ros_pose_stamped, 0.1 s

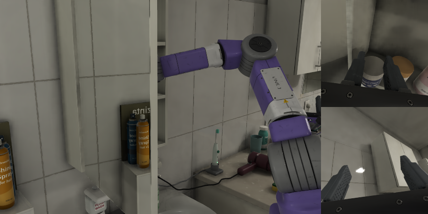R 689 -113 1278, 58 -7 81, -7 -100 -4, 94. L 340 699 1388, 49 83 -25, 86 -51 0, 36. Camera -581 442 1530, 97 5 -23, 5 -100 0
right_pose: {position: {x: 0.6895, y: -0.1126, z: 1.2784}, orientation: {x: 0.307, y: -0.028, z: 0.951, w: 0.026}}
right_gripper: {position: 0.0940}
left_pose: {position: {x: 0.3404, y: 0.6994, z: 1.3879}, orientation: {x: -0.687, y: -0.394, z: -0.531, w: 0.302}}
left_gripper: {position: 0.0365}

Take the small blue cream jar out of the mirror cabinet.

left_pose: {position: {x: 0.3337, y: 0.6885, z: 1.3878}, orientation: {x: -0.688, y: -0.392, z: -0.532, w: 0.301}}
left_gripper: {position: 0.0602}
